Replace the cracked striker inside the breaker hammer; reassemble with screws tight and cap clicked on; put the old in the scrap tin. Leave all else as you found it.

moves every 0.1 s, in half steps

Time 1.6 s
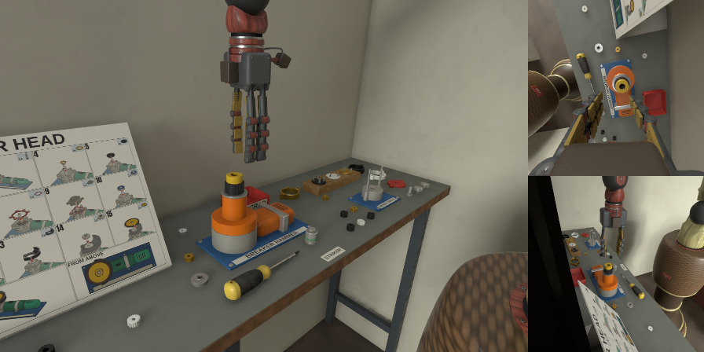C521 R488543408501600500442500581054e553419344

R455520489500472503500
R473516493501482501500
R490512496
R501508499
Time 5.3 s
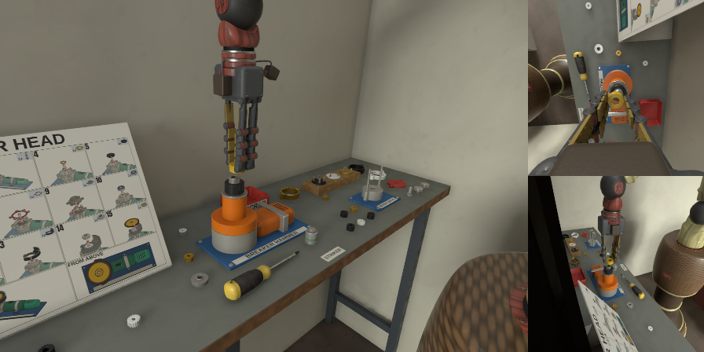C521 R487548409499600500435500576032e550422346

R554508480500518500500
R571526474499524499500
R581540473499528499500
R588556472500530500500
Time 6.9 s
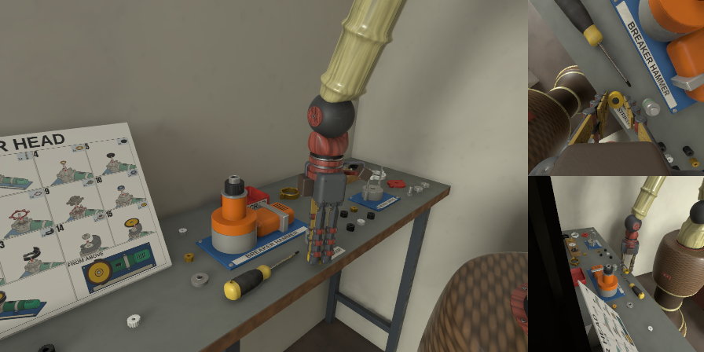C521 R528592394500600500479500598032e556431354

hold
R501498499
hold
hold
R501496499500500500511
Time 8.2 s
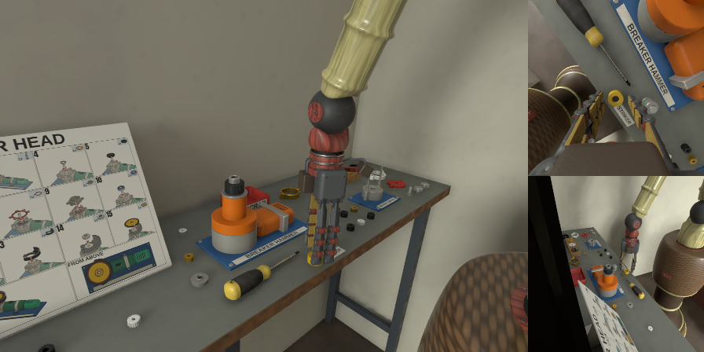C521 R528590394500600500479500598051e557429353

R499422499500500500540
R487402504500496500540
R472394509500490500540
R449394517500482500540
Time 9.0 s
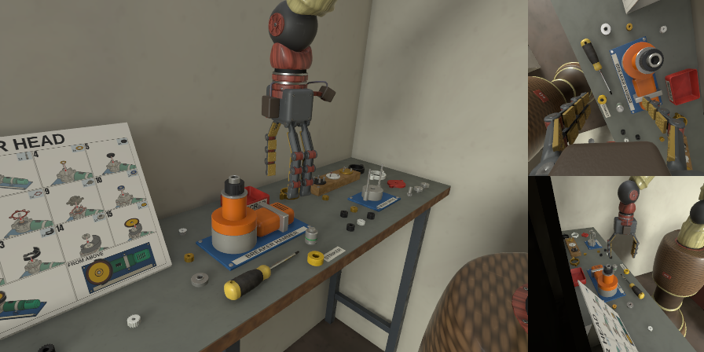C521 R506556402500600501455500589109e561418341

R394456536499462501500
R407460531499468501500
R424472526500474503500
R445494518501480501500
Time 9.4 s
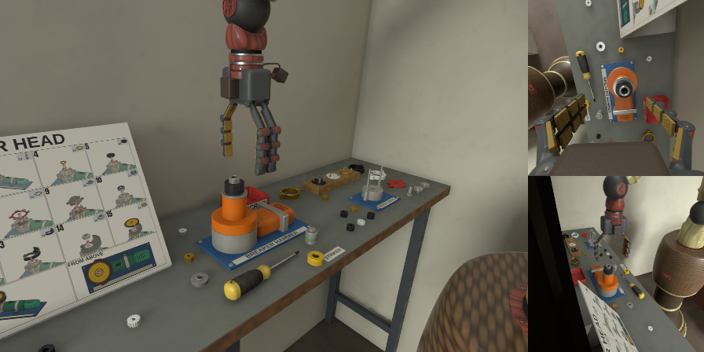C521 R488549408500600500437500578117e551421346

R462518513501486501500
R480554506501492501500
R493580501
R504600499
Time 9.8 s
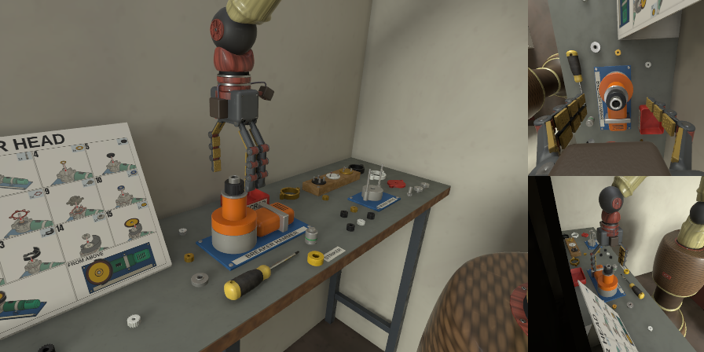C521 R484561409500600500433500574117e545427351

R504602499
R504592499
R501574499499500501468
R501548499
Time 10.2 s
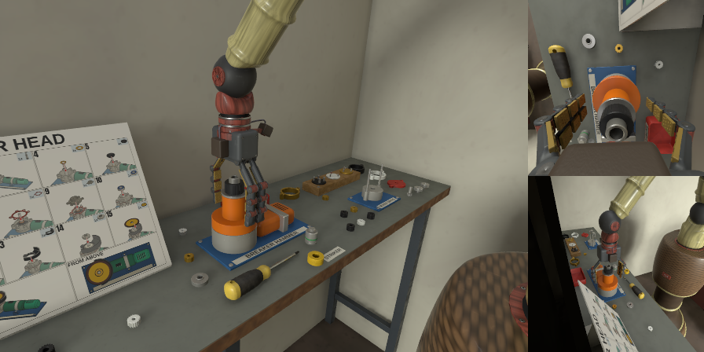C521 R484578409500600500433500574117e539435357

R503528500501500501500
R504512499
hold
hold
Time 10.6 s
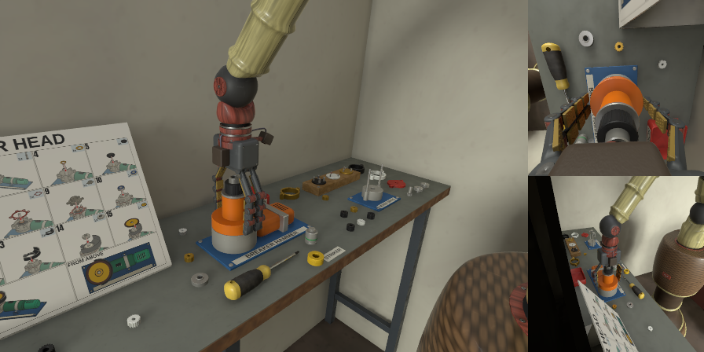C521 R485582409500600500433500574104e537437358

hold
R501498499
hold
hold
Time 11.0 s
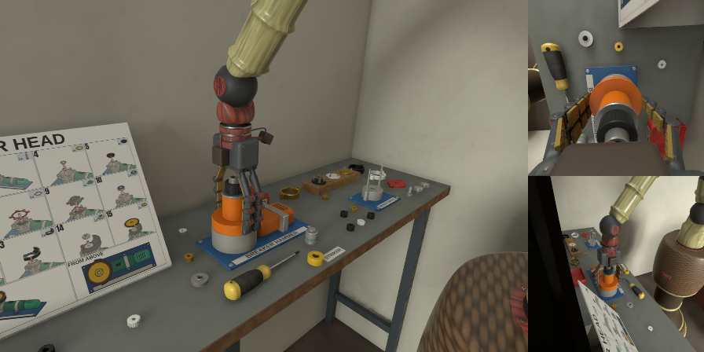C521 R484582410499600500433499574097e537437358

hold
hold
R501476499
R503450500
R503424500
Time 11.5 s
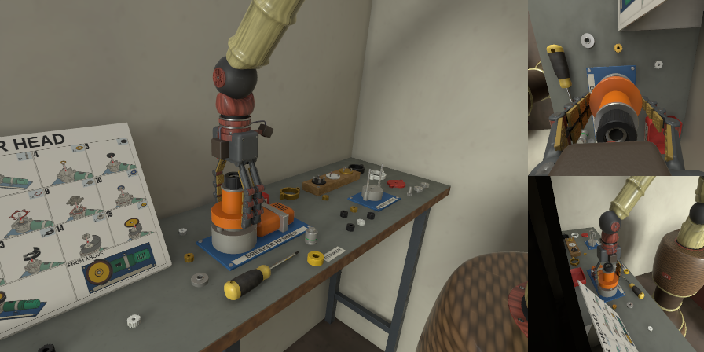C521 R484578410500600500433500574097e539435357

R504412499
R501404499
R501406499
R500412500
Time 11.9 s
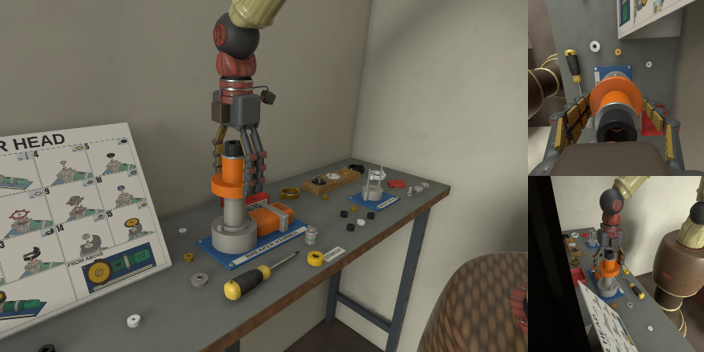C521 R485559409499600501433499574097e545427351

R500422497
R497444486
R493462470
R489484449
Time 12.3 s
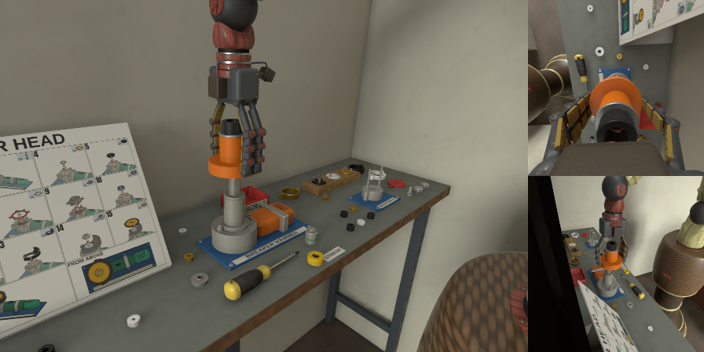C521 R483549406500600500433500574097e548422346

R483498432
R477516412
R474526398
R472534393
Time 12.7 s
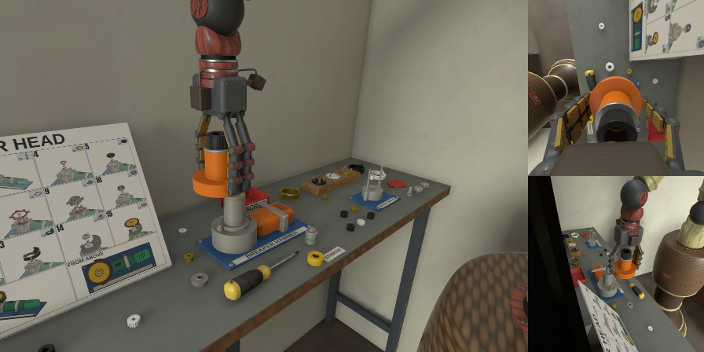C521 R478553388500600501433499575097e548421339

R472542390
R473546391
R472546395
R477556407
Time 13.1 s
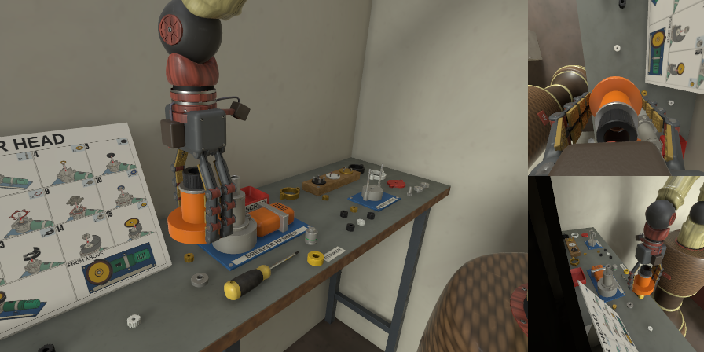C521 R473561369500600501433499575097e543422332

R481566422
R487576442
R491580460
R496580479
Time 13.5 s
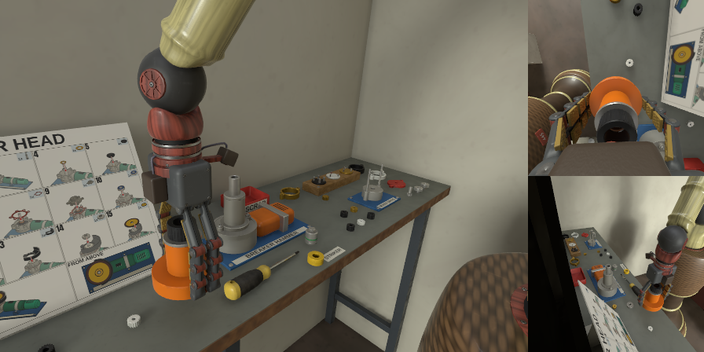C521 R469576356500600501433500574097e534428330

R501578493
R501568501
R504558501
R504540501
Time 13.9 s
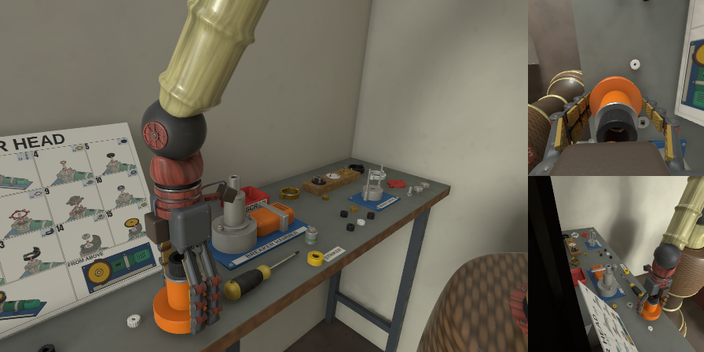C521 R469592355500600500433500574097e526436333

R504524501
R503508503
R501498501
hold
hold
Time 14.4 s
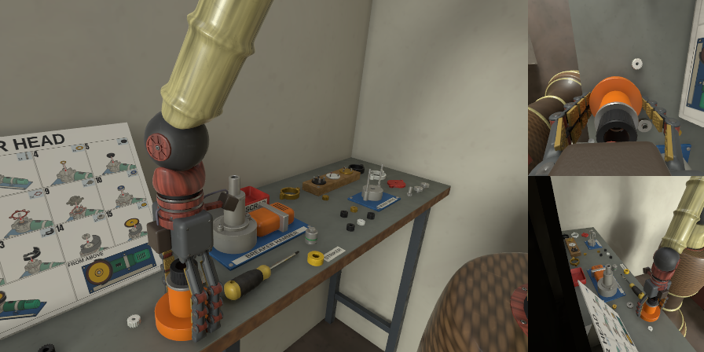C521 R469595355499600500433499574097e524438333

R501498501500500500510
R501496501
hold
hold
hold
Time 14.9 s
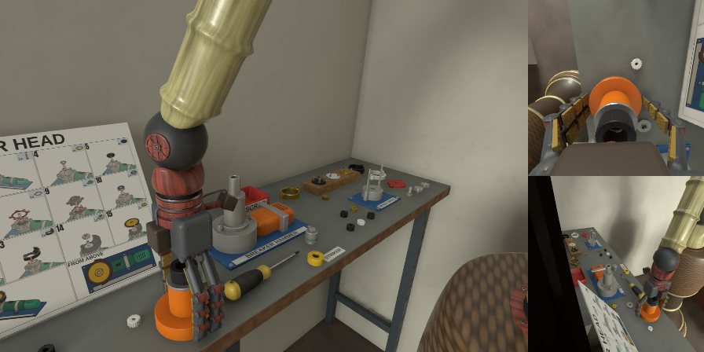C521 R469595355500600500433499574108e524438334

R504494499
R503484500
R503470500
R501444501
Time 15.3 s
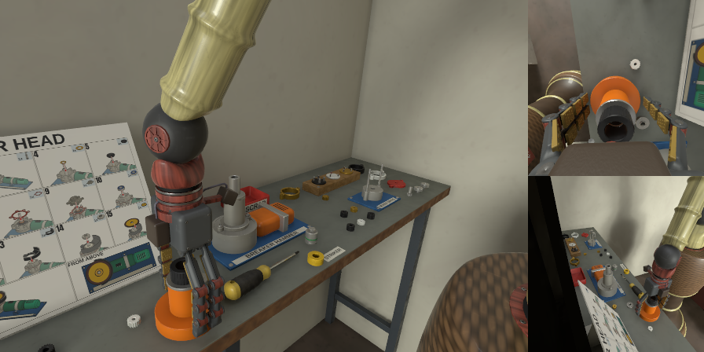C521 R469591355499600501433499574107e526437333

R503424500
R503406500
R504402499
R503408500
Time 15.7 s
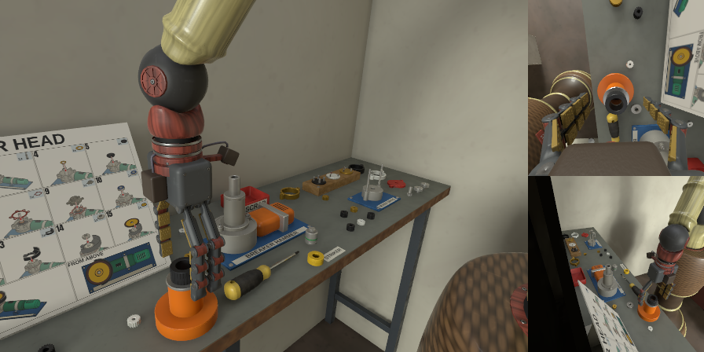C521 R469573355499600501433499574107e535428329

R506424503499500499460
R517454514499498499460
R534482525499496499460
R558512541500494500500
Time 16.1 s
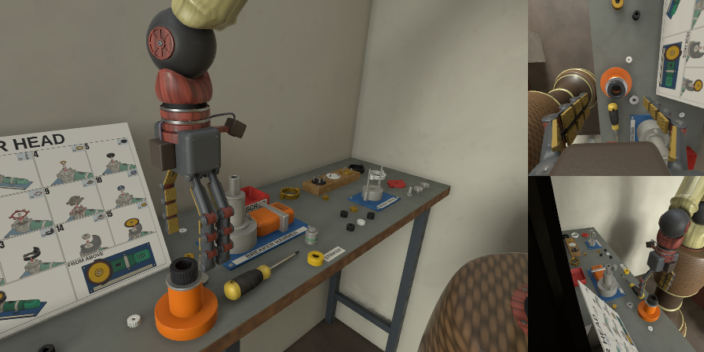C521 R473566358500600500432500573106e542423329

R575528552500494500500
R585542559500492500460
R582550559500492500460
R568552548501492499460
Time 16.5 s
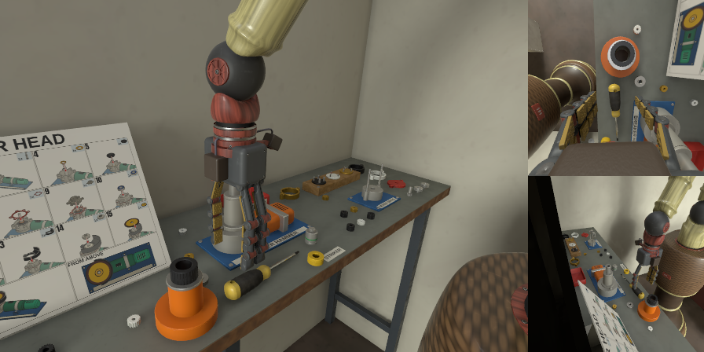C521 R489575370499600499428500569074e545424334

R550548535501496499465
R527534518503498500500
R513520507
R503506500
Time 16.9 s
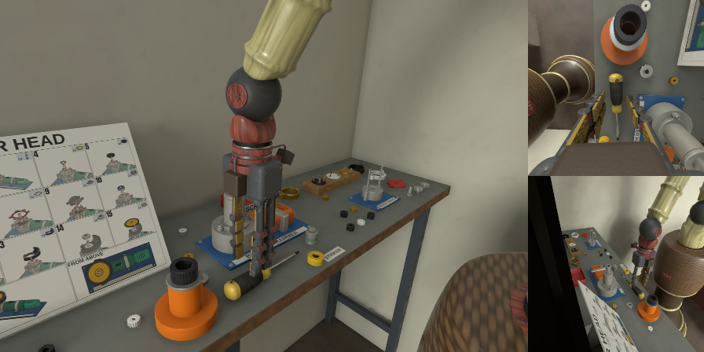C521 R493582373499600500427500568044e544427339

R501502499
hold
hold
hold
hold
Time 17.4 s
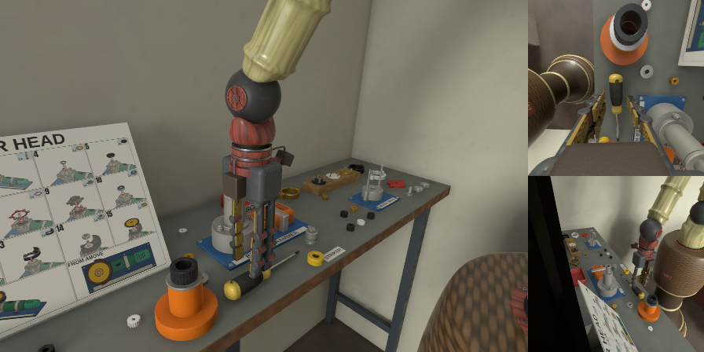C521 R493582373500600500427499568044e544427339

R501528501
R501556501500500500475
R503564500
R500544500
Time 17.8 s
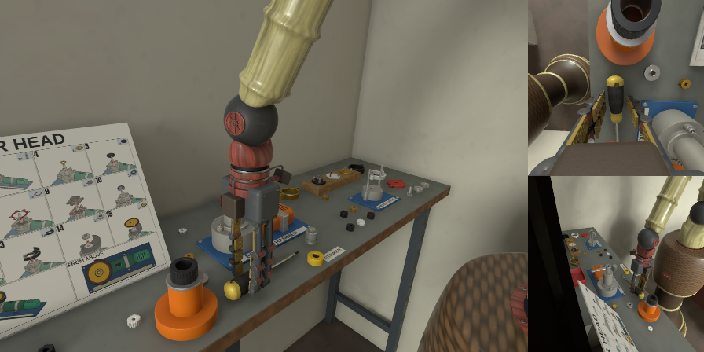C521 R493592373500600500427500568042e539432342

R503520500
hold
hold
hold
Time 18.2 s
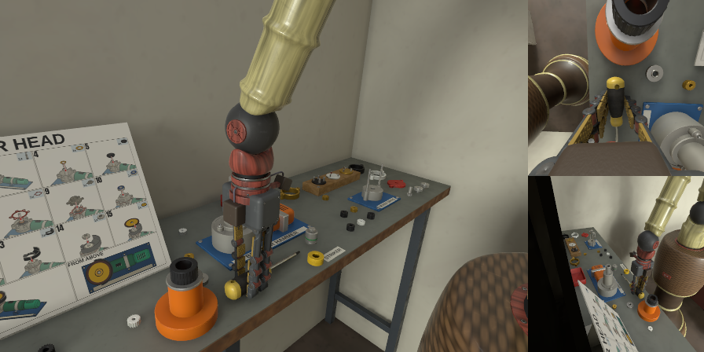C521 R493594373500600500427499568032e537434343

hold
hold
hold
R503476500
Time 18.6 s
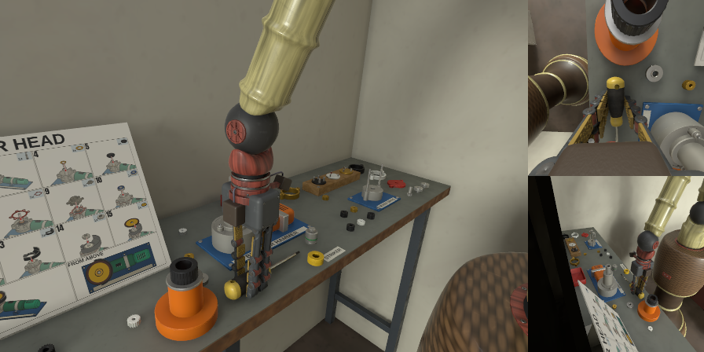C521 R493594373500600500427500568032e537434343

R501452501
R496426504496500504500
R492412509490500507500
R484400516484500513500
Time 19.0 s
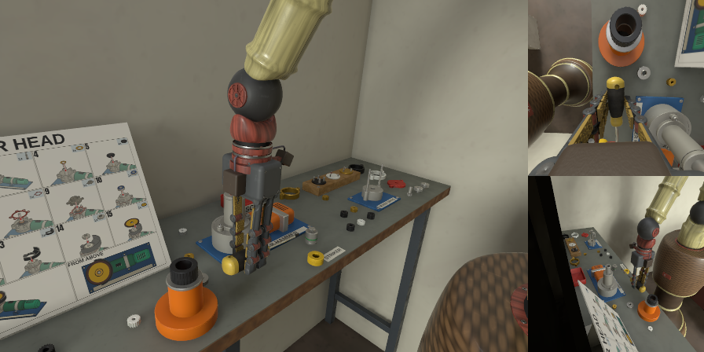C521 R492579374496600497427499568032e544427340

R477394523479498518500
R470390530473498524500
R466386534469500528500
R462384535468500530500
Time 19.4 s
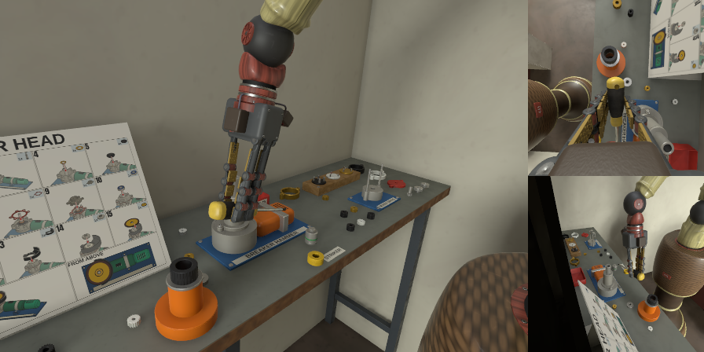C521 R486558380480596479427500568032e555421340

R462384535466500531500
R462386535466500531500
R462390535466500531500
R462398535466500531500
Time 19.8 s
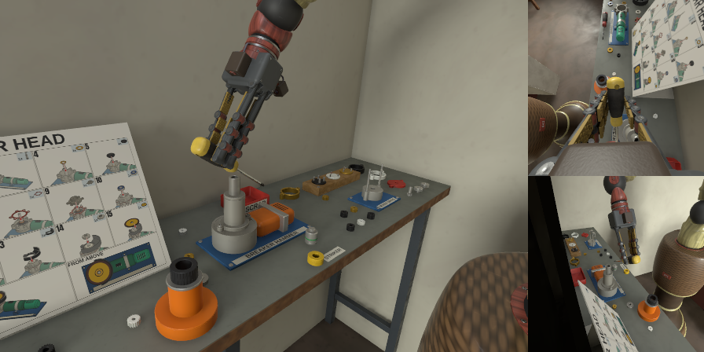C521 R478536387461582459427500568032e559420346

R463408534466500531500
R469424531472500528500
R473440527476500524500
R480462517482500518500
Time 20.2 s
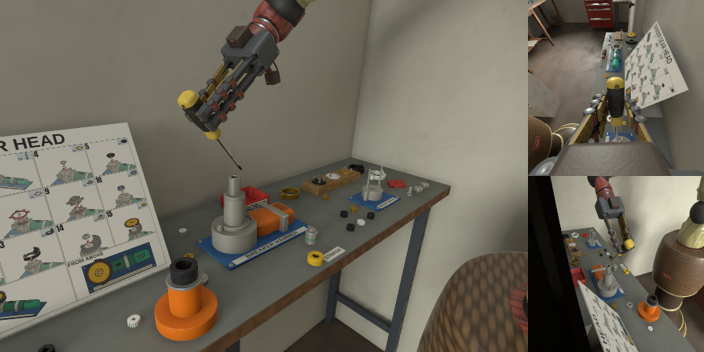C521 R472522393448565445427500568032e558423354

R486478511486500514500
R493492504
hold
hold
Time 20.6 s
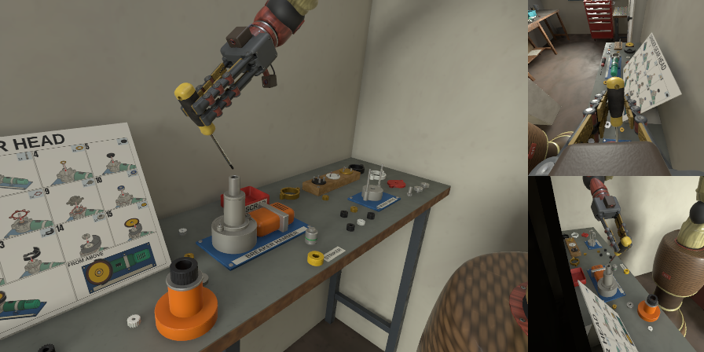C521 R470521394445560442427499568032e557425358

hold
hold
R500498497
R499498496
hold
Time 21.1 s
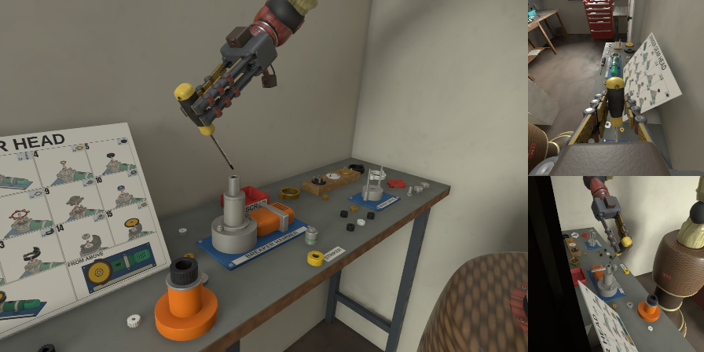C521 R470521394445560442427499568032e557425358

hold
hold
R501510504500500500507
R501522507
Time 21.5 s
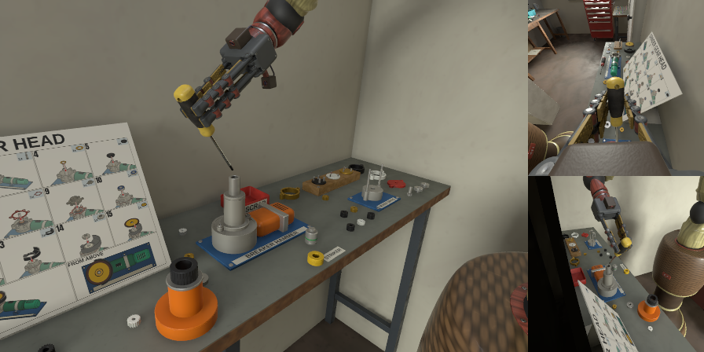C521 R470522394445560442427499568032e556426359

R504530510
R509528508
R508520506
R507512501
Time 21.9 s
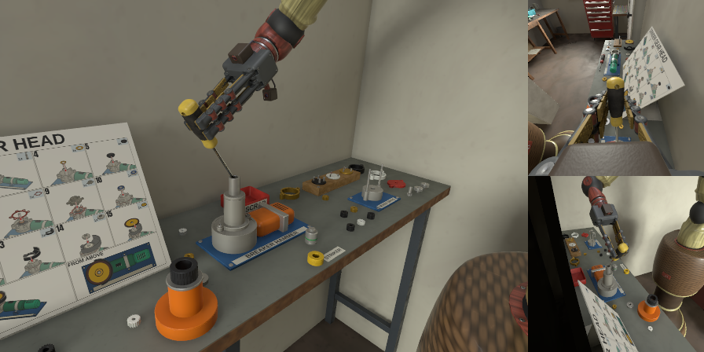C521 R471528397445560442427500568032e555429362

R504504499
R504500499501500499500
R507494504507500493500
R511486508517500486500
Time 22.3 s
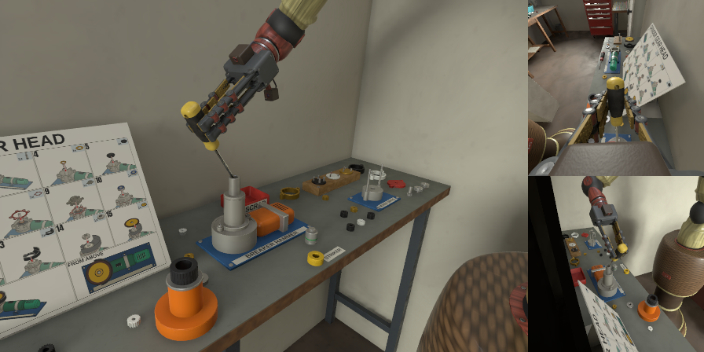C521 R472528397447563443427500568032e555429362

R516478513525500477500
R520476514530500473500
R523476517532500470500
R523480520532500470500
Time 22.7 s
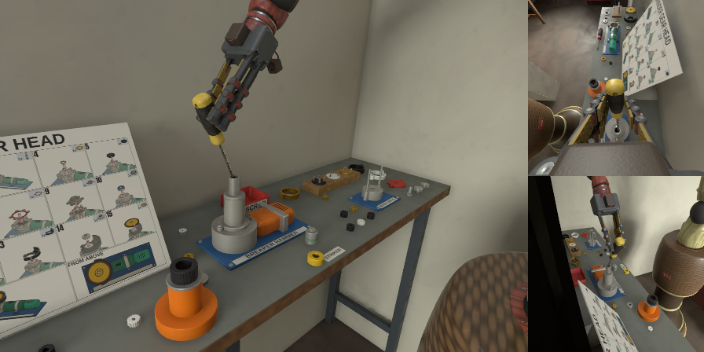C521 R476525401460582458427500568031e557422354

R523482520532500470500
R523484520531500472500
R523484520531500472500
R524486518531500472500
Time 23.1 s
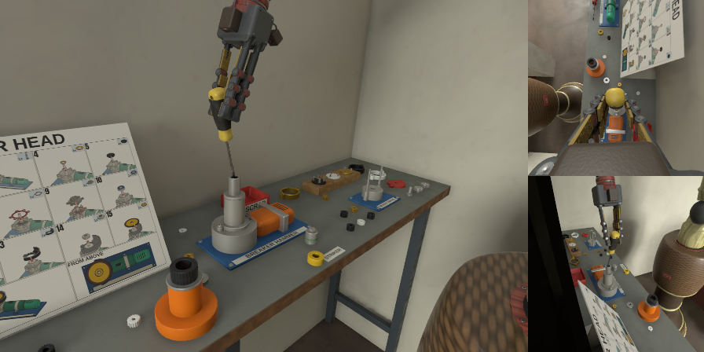C521 R480522405478595477427500568031e558418347

R524488521532500470500
R525492520531500472490
R521492518528500474500
R518492513521506479500
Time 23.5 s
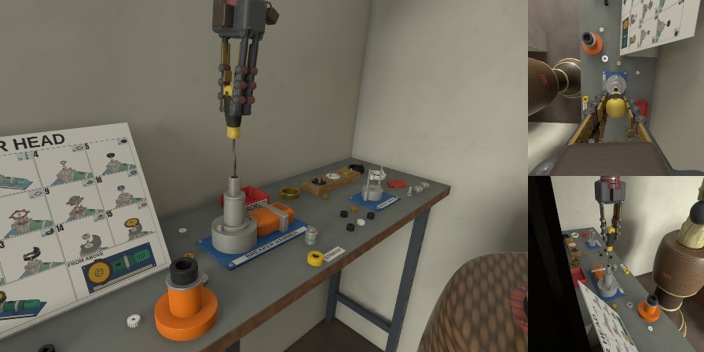C521 R484521409494600494427499568032e557416342

R511480506511544486500
R504468499504586493500
R499458496503612497500
R496462493501618499500
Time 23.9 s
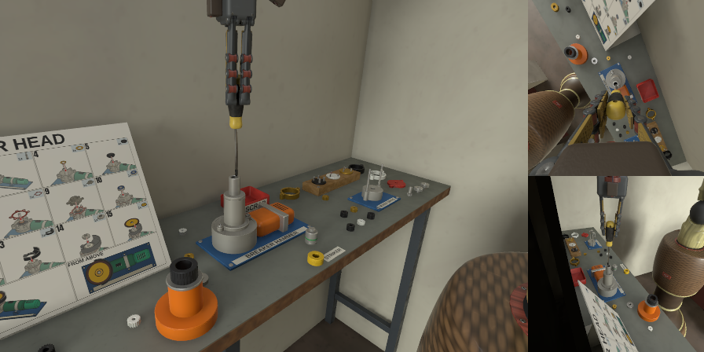C521 R484515409500600501477499597031e557415339

R487484482500618500500
R480506475499618501500
R476520470499618501500
R477524472499618501500
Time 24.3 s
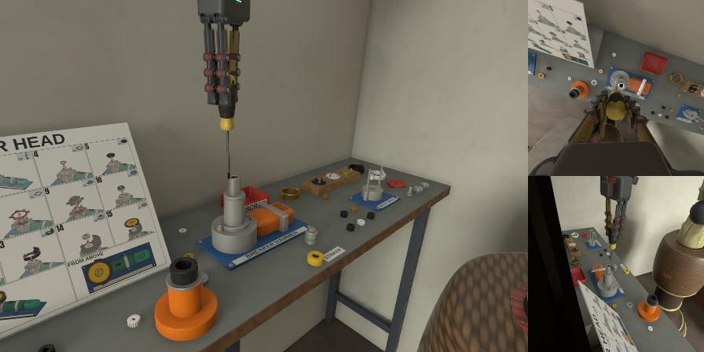C521 R480516405500600501555499583031e556415338

R489536480499618501500
R497548492499618501500
R504554499499618501500
R504552501500618500500
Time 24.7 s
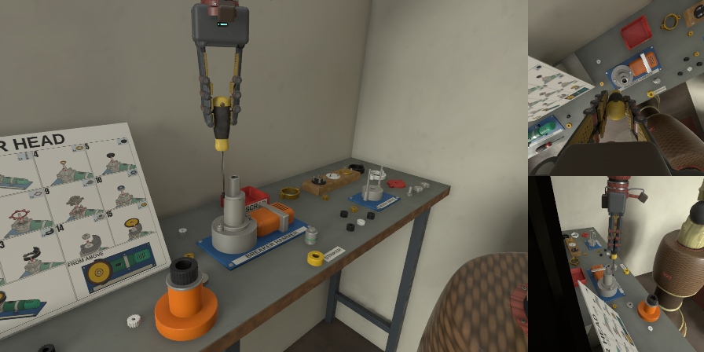C521 R479527403500600500599500517031e553417339

R503548500500618500500
R501540499500618500500
R503530497501618501500
R504522499500618500500
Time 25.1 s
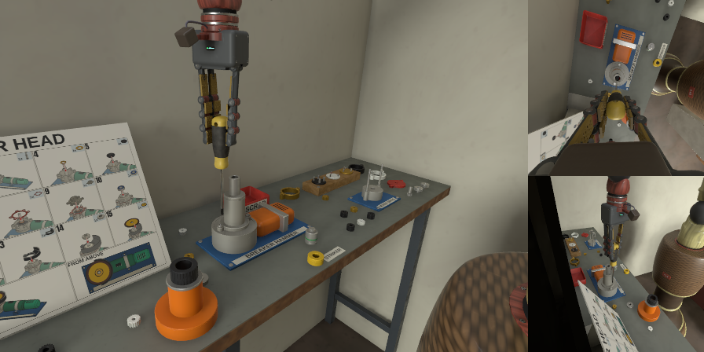C521 R479535403500600500580500440031e551419341

R503514500500618500500
R503508500500614500500
R503502500501594501500
R501498499501570501500
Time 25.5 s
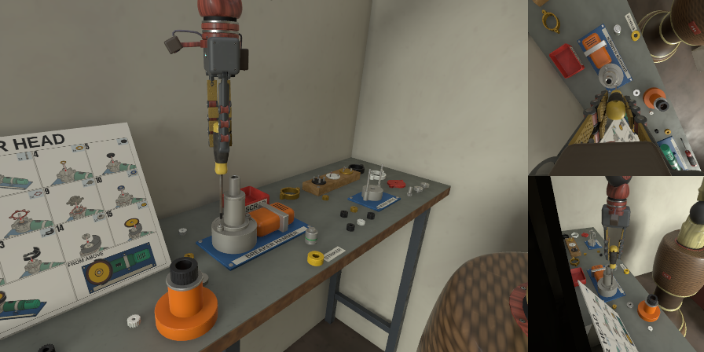C521 R479537403500600500520500402031e550420342

R501496499500538500500
R501500499500514500500
hold
R503502500
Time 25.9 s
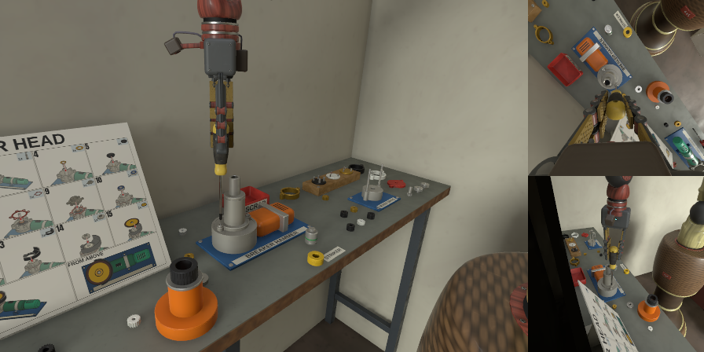C521 R478538403500600500509500400031e550420342

hold
hold
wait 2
R503498500500502500500
hold
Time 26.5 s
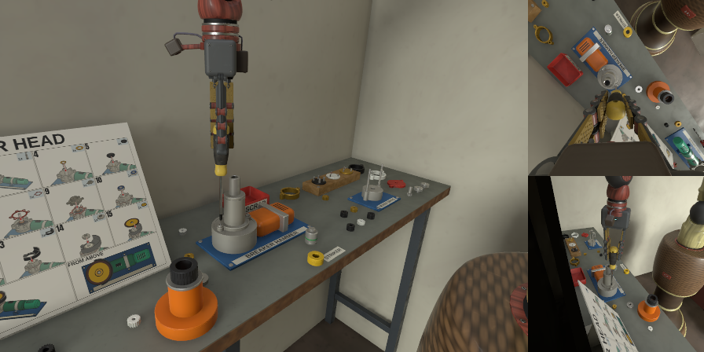C521 R479538403500600500509500400031e550420342

hold
R501496499
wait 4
R503496500
R504496501
hold
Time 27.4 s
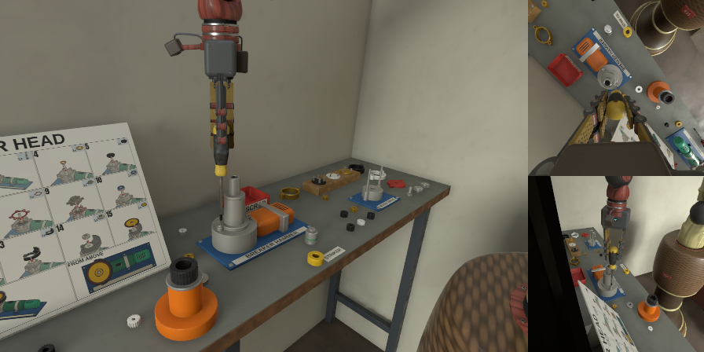C521 R479538403500600500509500400031e550420342

hold
hold
R501506501500484500500
R499514504500470500500
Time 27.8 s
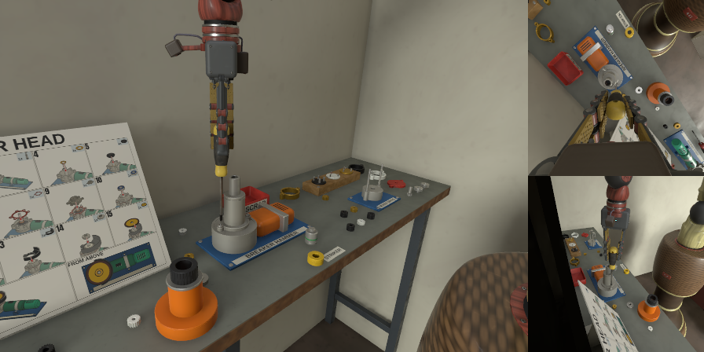C521 R479539403500600500515500401031e550420342

R500522503499474501500
R500522503499482501500
R503514500500450500500
R501512501501408501500
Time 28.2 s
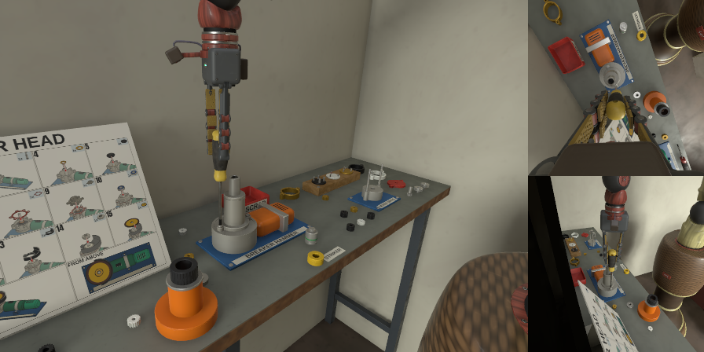C521 R478541404499600500542500409031e548422344

R500512500501382501500
R499512501500376500500
R499510501501374499500
R500510500501374501500
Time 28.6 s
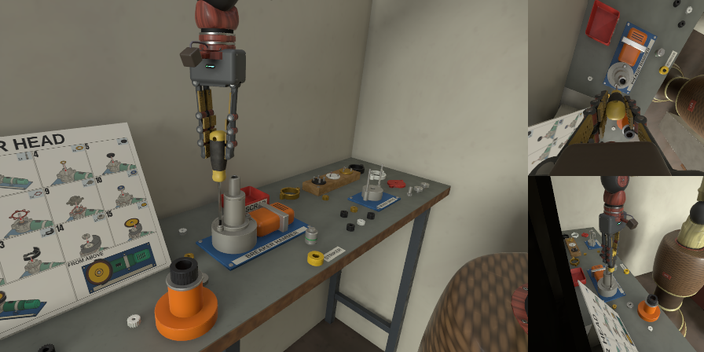C521 R477542405500600500596500472031e547422345

R500510497501374501500
R501510496501376501500
R501510496503376500500
R501510496501374501500
